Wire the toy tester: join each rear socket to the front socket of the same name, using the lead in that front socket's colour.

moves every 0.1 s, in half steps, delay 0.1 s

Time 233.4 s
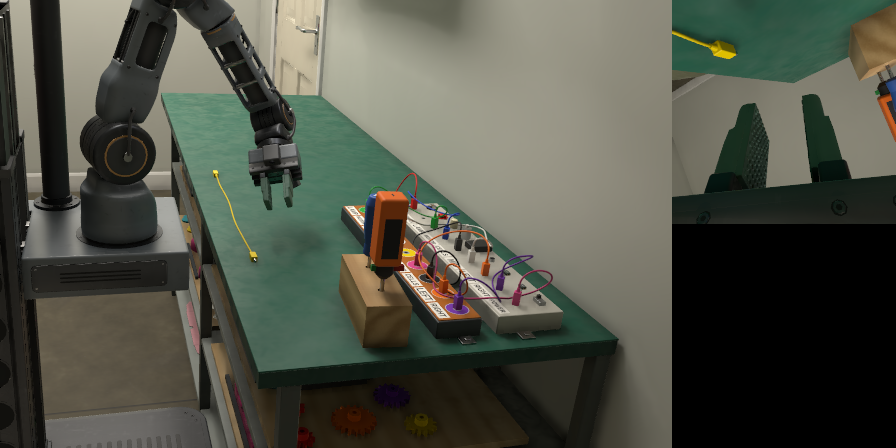C521 R477621581512559420599483503028e429523595

R456548475478496530500
R479538479487502521500
R493524486493504511500
hold
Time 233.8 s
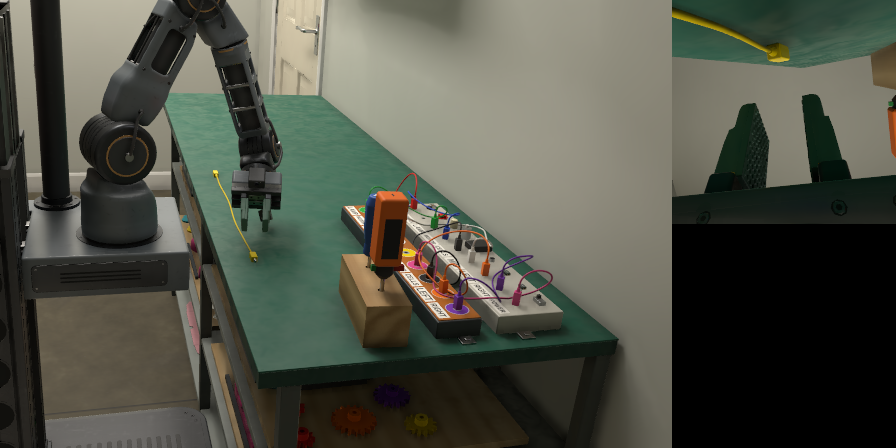C521 R471630577504550413600500505028e438528601

R500502500
hold
hold
hold
R501508490502502502500
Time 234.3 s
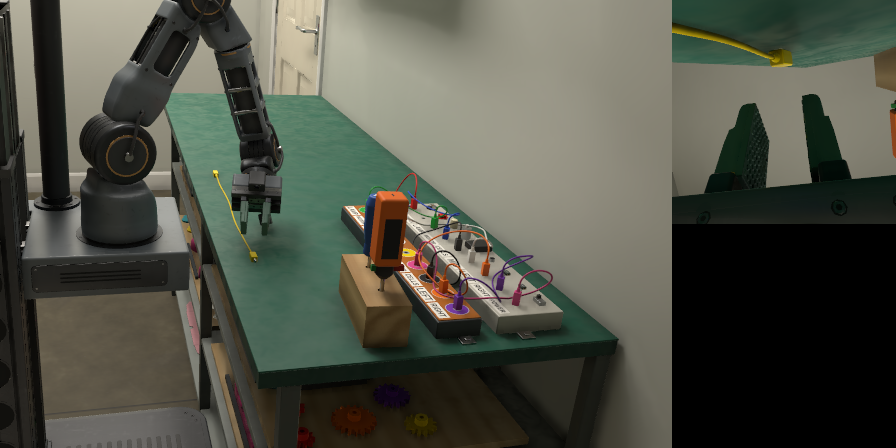C521 R471630577504550413600500504028e439528601

R503518482
R502524476
R502524476
R500522476
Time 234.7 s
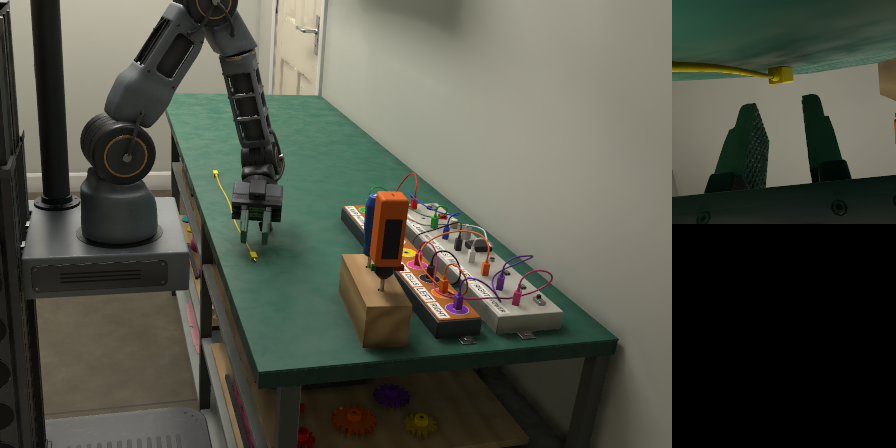C521 R471635572503550414600501503028e443530601

R501520482
R499518490
R500514496
hold
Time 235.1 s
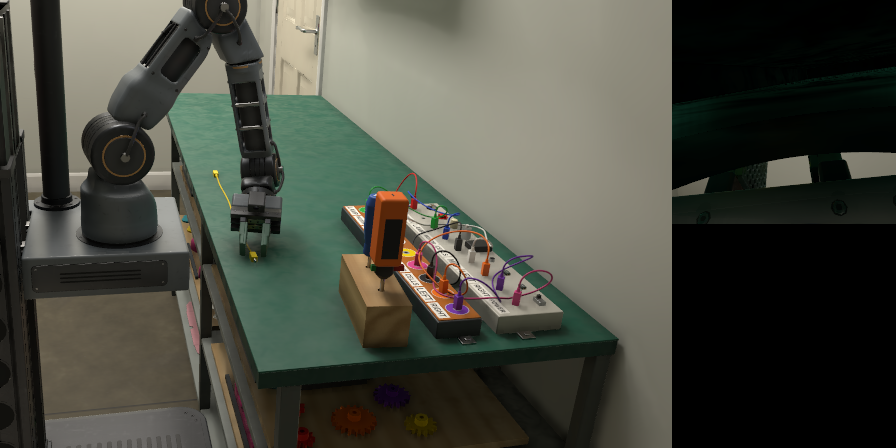C521 R471638569503550414600501503028e446532601

hold
hold
R502502500500500500472
hold
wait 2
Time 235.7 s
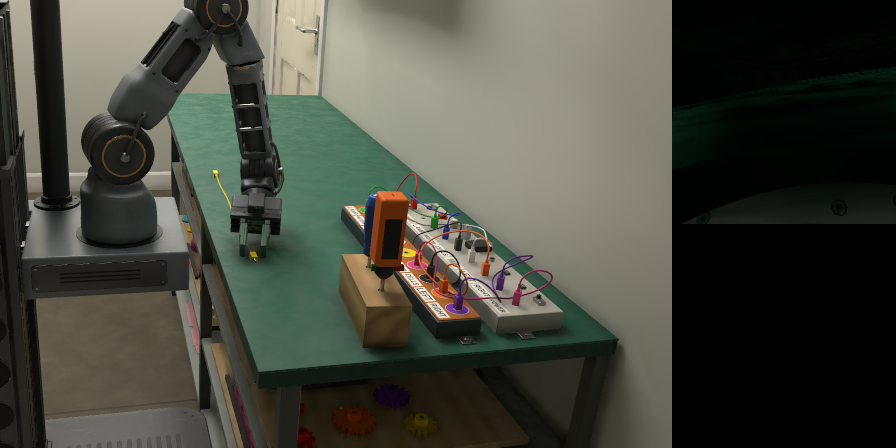C521 R472638569503550413600500504020e447533601

hold
R496502500
hold
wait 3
R502482500502500502500
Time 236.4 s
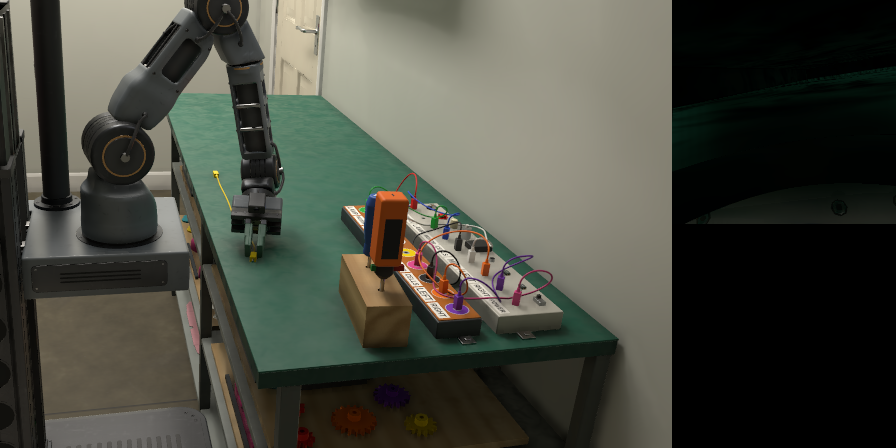C521 R472638569503550413600500503011e447533601

R510462499504502502500
R536444499512512499500
R562438502522522498500
R574448503532530498500
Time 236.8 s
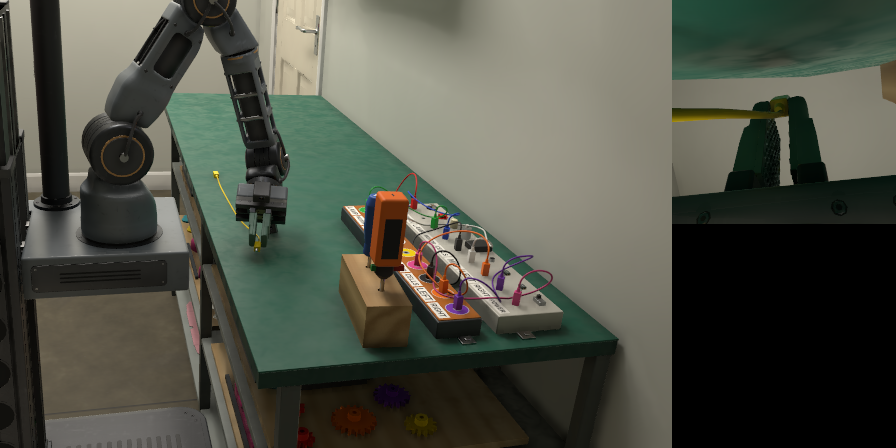C521 R477629569498556417600500497011e439527594

R576462501540536495500
R572474499543538491500
R568478499543540487500
R568478501543542483500
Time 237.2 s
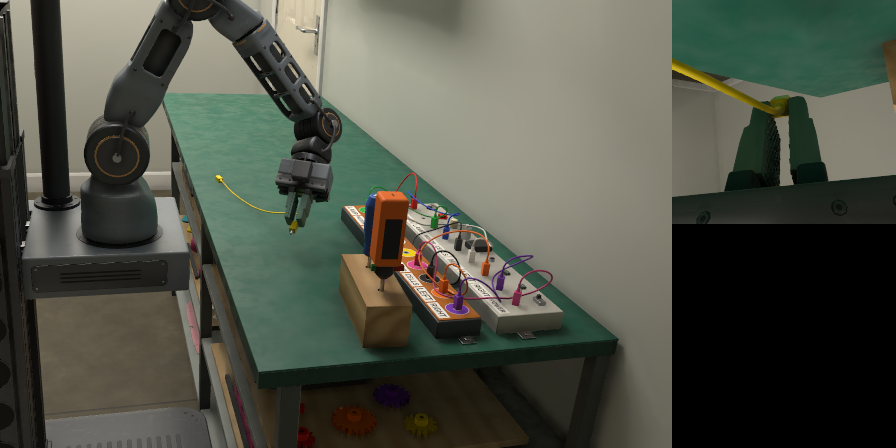C521 R493621569481579441595500470011e440526587

R566478501541542481500
R564478500541542477500
R562480500538540473500
R562480500536540469500
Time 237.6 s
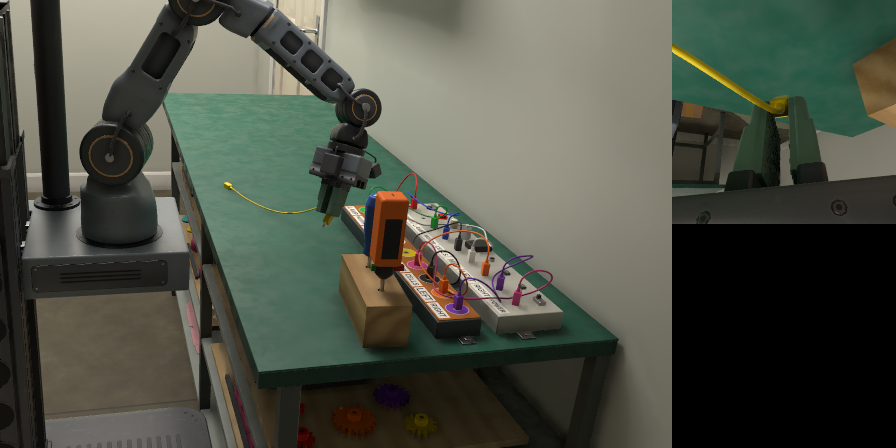C521 R508616569482595475581500442011e443527581

R562478500534542468500
R564478500532542466500
R564480502530542464500
R564480502525542460500
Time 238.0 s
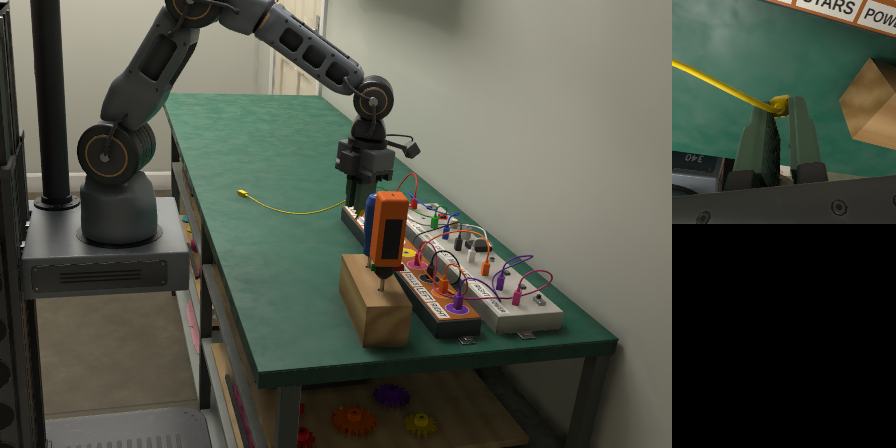C521 R522611569503600502559500420011e443527577

R564484500521542458500
R564500502517540459500
R562522504515536461500
R542554503510528469500
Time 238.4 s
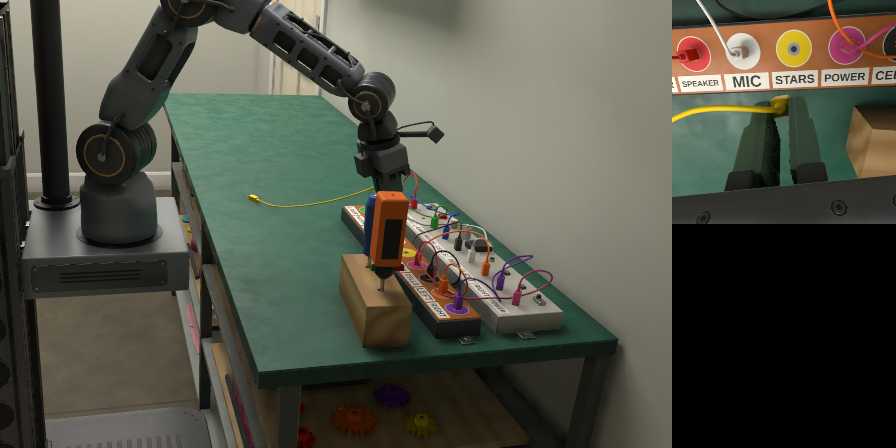C521 R536610569535593512532500405011e443528575

R516578501505518480500
R502572502501508490500
R498550502500502496500
R496524502
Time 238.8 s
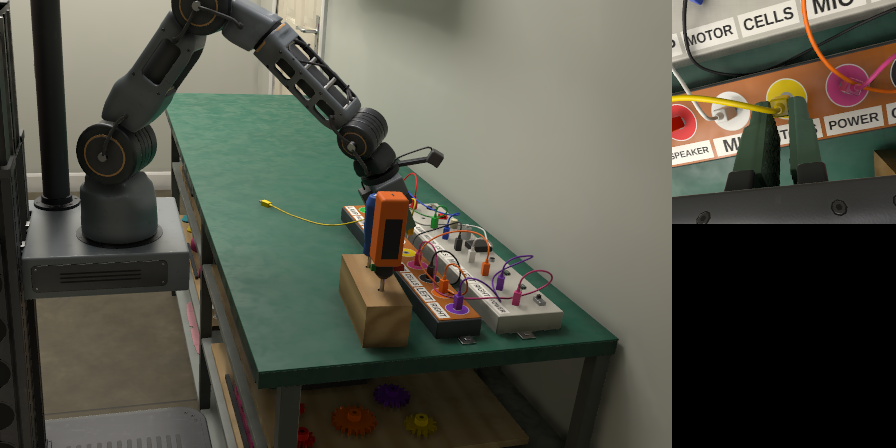C521 R540623569549587510521500402011e448531575

hold
hold
R500500500
hold
hold
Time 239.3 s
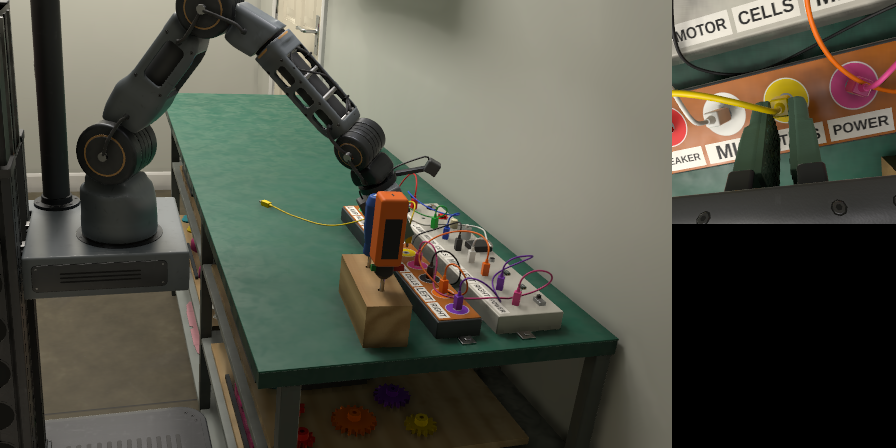C521 R540625569549587510521500402011e449531575

R500502500
hold
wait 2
R498504500
R498508500
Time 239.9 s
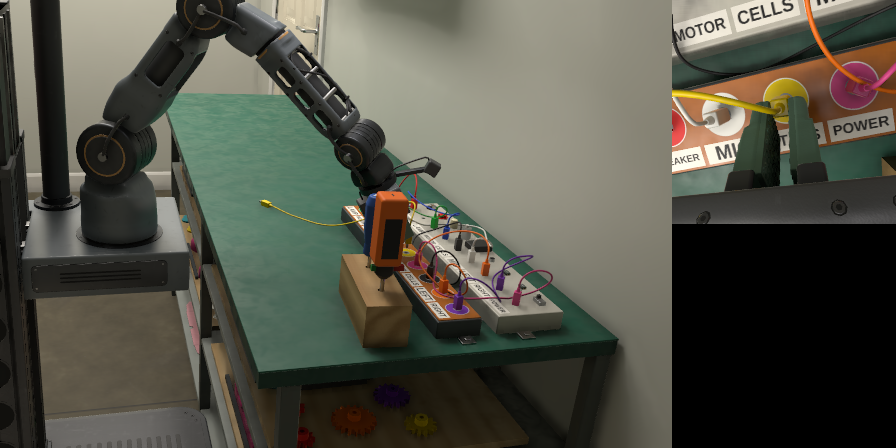C521 R540626569549587510521500402011e449531575

R498508498
R500508498
R500510500
R500512502
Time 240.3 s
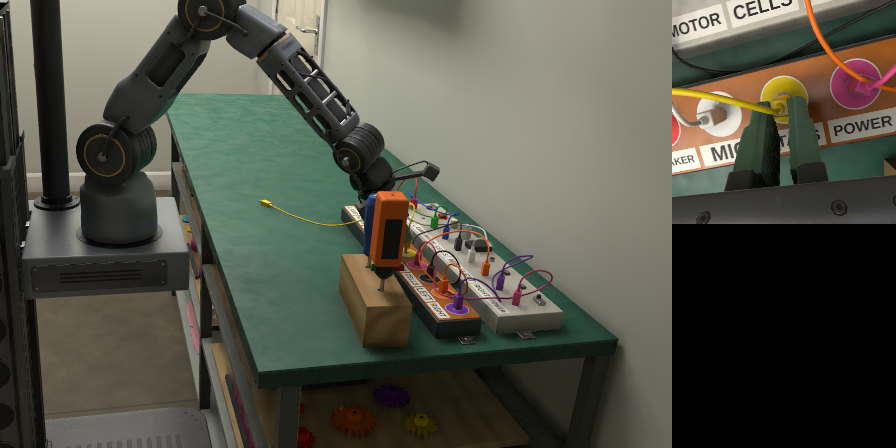C521 R540628569549587510521500402011e450532574

R500514500
R500518500
R500526500
R500532500
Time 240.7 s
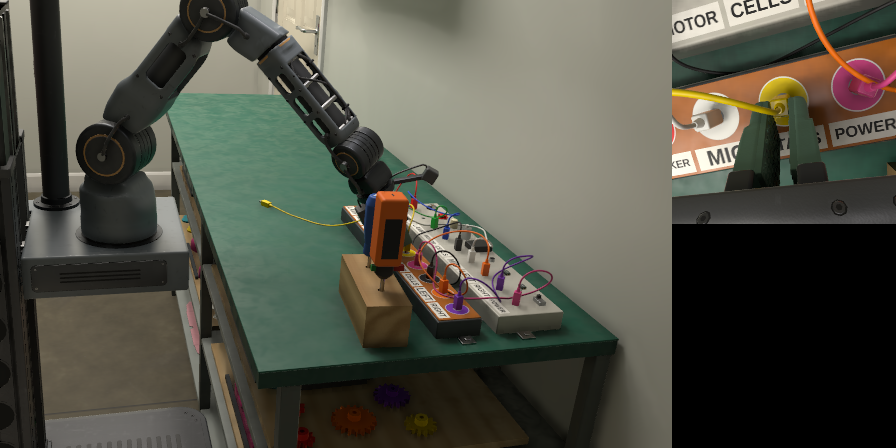C521 R540629569550586510521500402011e451532574

R500530500
hold
R498510500
R498498500
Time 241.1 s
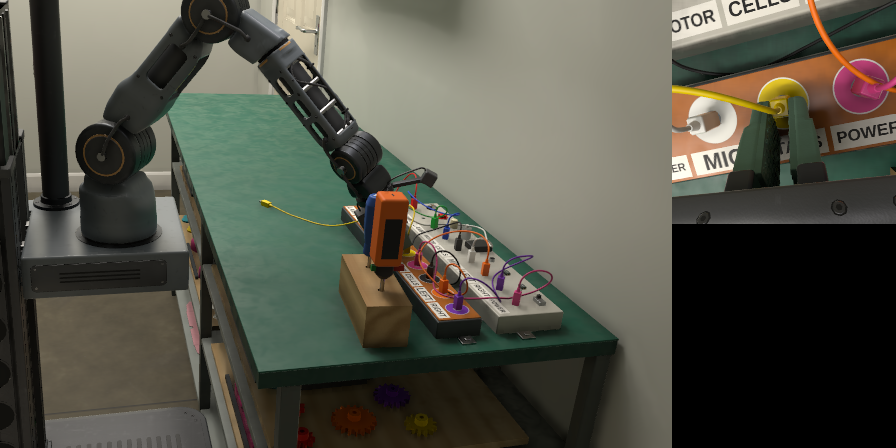C521 R540630569550586510521500402011e451533574

R498496500
hold
hold
R498496500500500500517
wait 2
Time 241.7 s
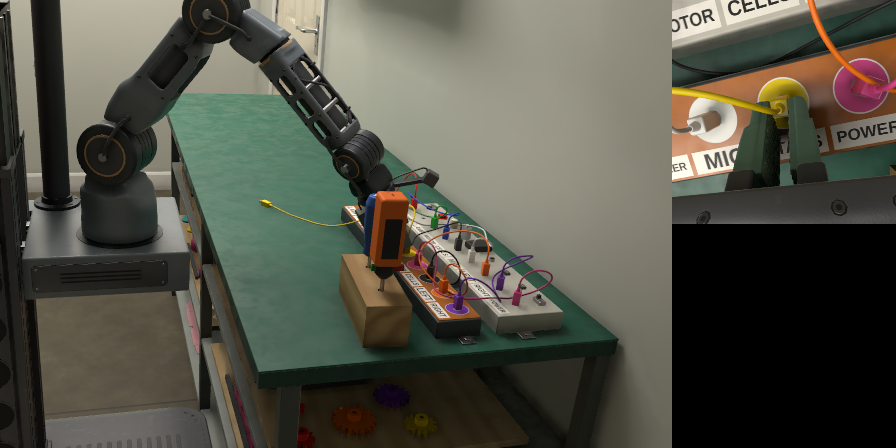C521 R540630569549587510521500402011e451532574

hold
hold
hold
hold
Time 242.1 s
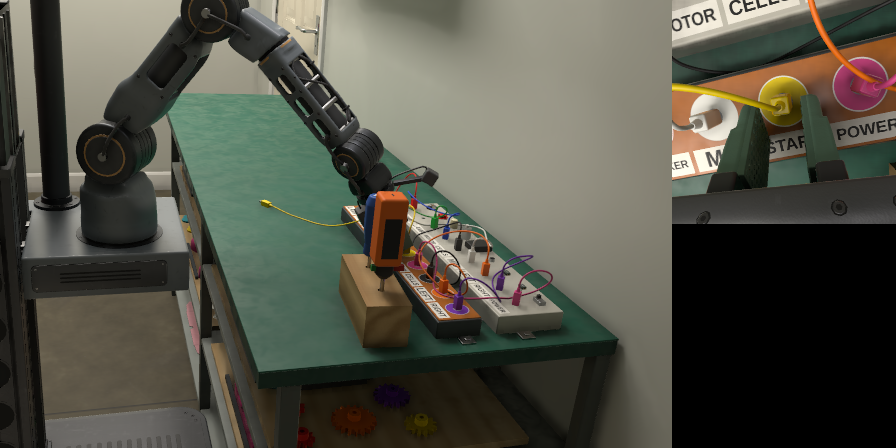C521 R540630569549587510521500402028e451532574

hold
R496490498
R490470497
R478440498500502504500
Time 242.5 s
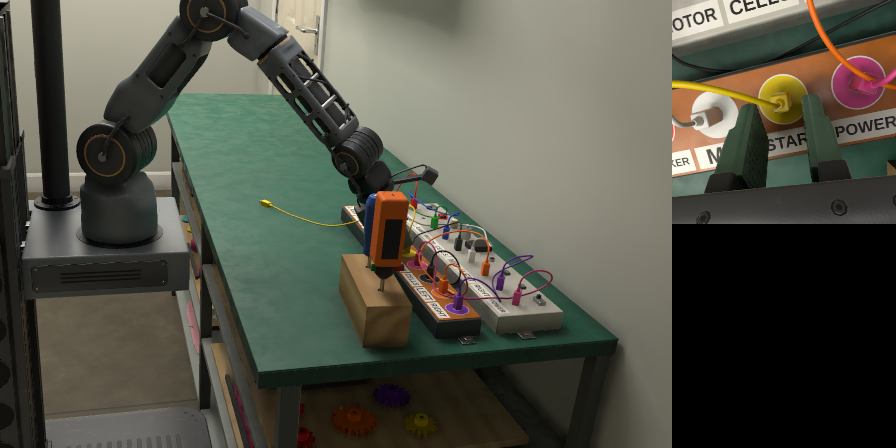C521 R539628569549587510521500402028e450532574

R464412501499506510500
R449414520497512520500
R439446548496520534500
R436478567495526546500
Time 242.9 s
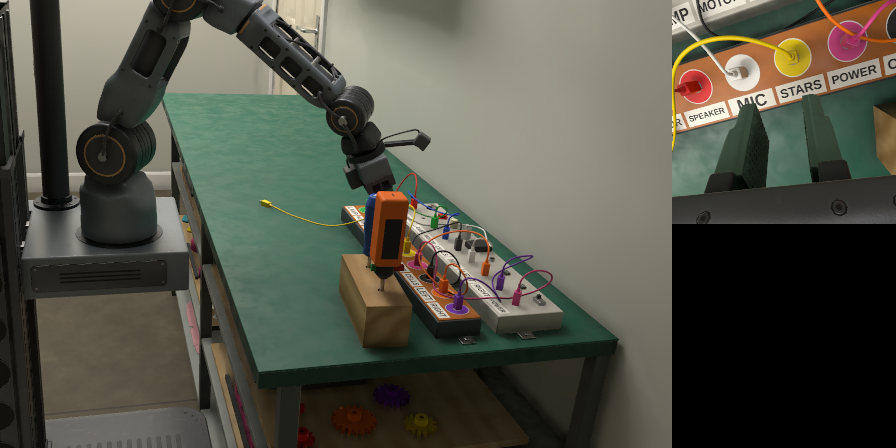C521 R528611574536593505512501401028e436524578

R439500572496530552500
R441512576498534556500
R443516578502534558500
R443516578508534560500
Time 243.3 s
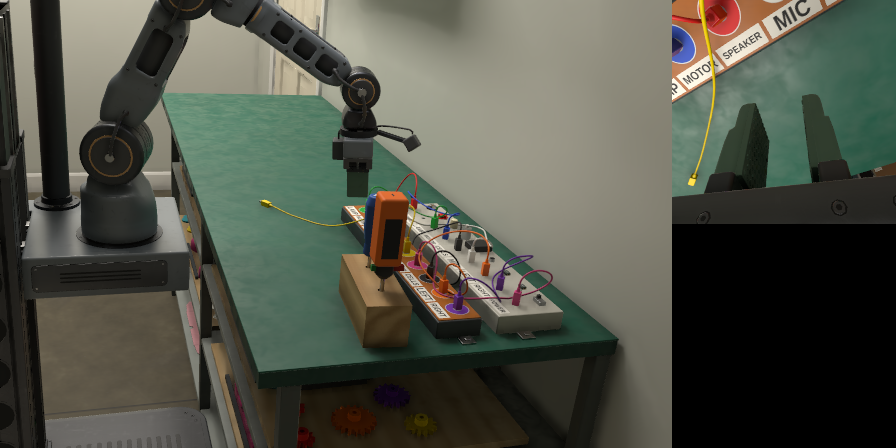C521 R515612590497600500488500401028e440526584

R443516580512534559500
R443518580516534557500
R441518578520534555500
R441518576524534554500
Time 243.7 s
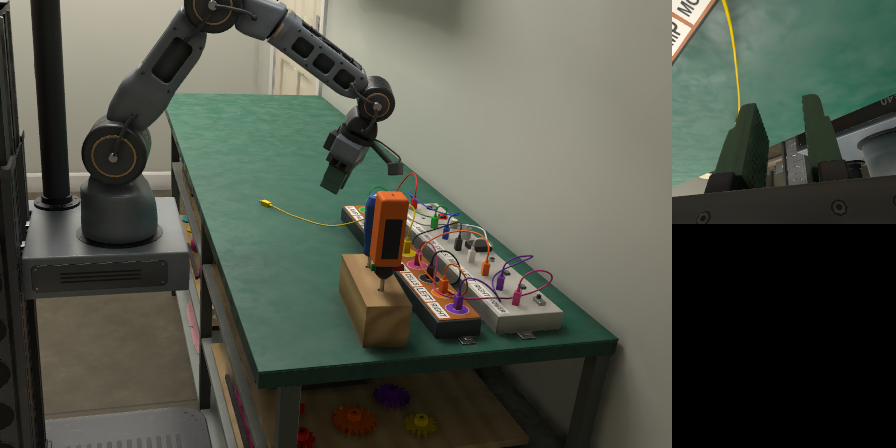C521 R503616606459589517463500407028e449531588

R441518578526534554500
R438520583528532552500
R432522587531532546500
R432528585527528536500
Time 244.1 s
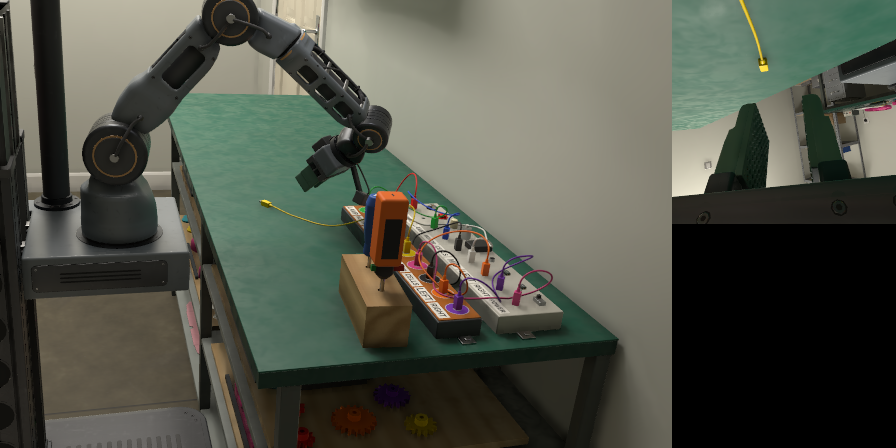C521 R489620624437563545442500419028e455536590

R435538579520520525500
R448544562513510515500
R467540538
R483528519502502502500
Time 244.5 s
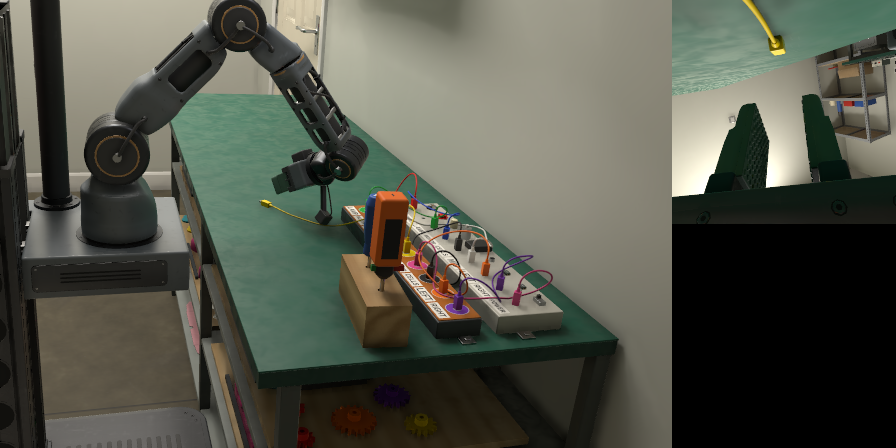C521 R479629637434550556435500424028e458539595

R492512507
hold
hold
hold
R492508507
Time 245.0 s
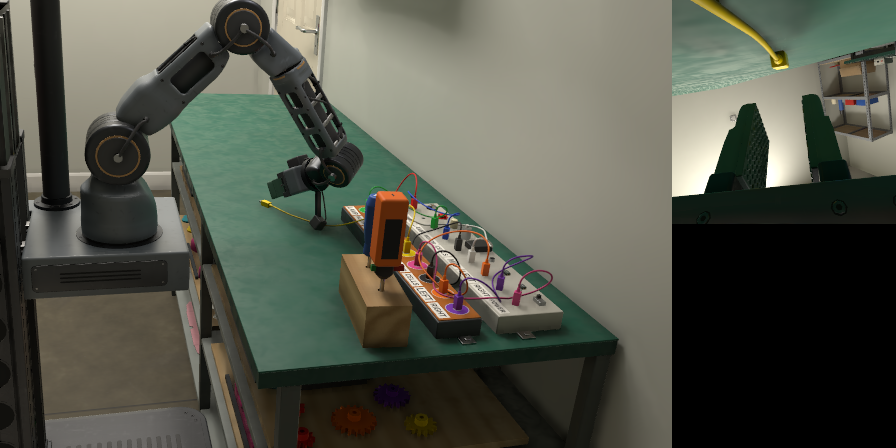C521 R478630638435550557434500425028e458540595

R485516511
R481522515
R483522515
R483522513
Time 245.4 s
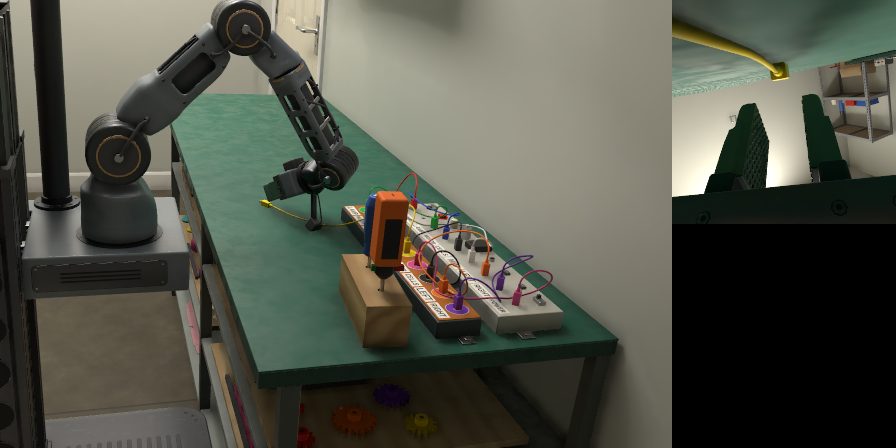C521 R475634640435550557434500425028e459541598

R487520511
R492516507
R498512502
R500506500
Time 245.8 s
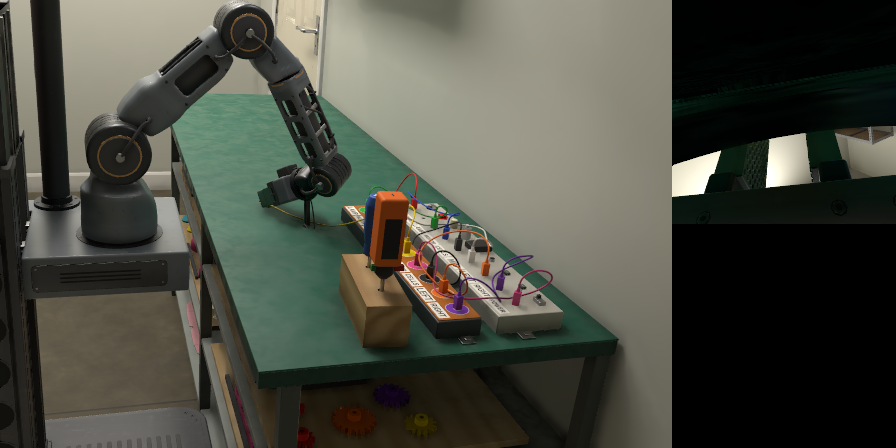C521 R472638642434550557434500425028e460542599

hold
R500502500500500500472
hold
hold
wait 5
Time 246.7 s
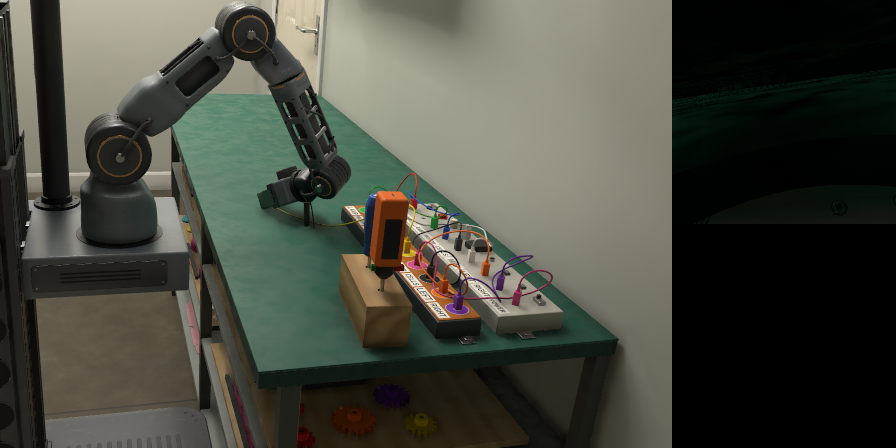C521 R472638642435550557434500425025e460543599

hold
hold
hold
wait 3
R502480498
